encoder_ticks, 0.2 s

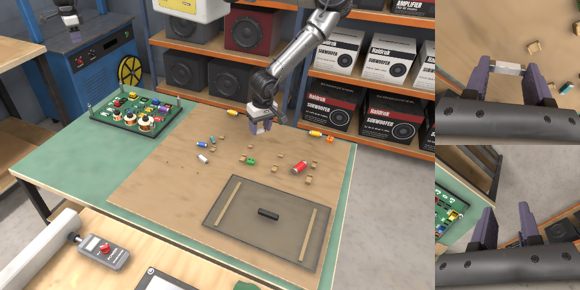R joints 75 79 -87 131 -100 83 -106, 360 -360 228, 0 0 -100, -38 -93 0, 32. L joints 57 96 -101 118 69 -50 90, 252 521 76, 0 0 -100, 88 -48 -1, 47. Torso joints 510. Base. Camera 1029 918 744, -60 -46 -66, -60 80 0
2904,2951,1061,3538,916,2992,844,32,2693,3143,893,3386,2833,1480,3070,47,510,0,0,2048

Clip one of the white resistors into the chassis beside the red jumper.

2904,2951,1061,3539,916,2992,843,32,2688,3073,913,3452,2759,1423,3162,37,510,0,0,2048
